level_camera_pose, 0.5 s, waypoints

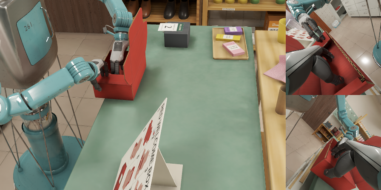R -216 759 1066, 14 95 28, 21 -30 93, 54, tips 15 12 124, 22 81 125, 4 81 125. L -158 813 1191, 4 100 0, 21 -1 98, 71, tips 15 -5 125, 21 -94 125, 4 -87 125. Base. Camera 1690, -5 62 78, 100 7 0
R446690516514595528521470593054t500500500i500500500m500500500 L460703548504600500521499598071t500500500i500500500m500500500 B500500500

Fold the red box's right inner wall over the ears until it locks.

R447696516506600497524501597045t500508500i500498500m500498500 L460707549504600502522497598071t500500501i500505501m500497501
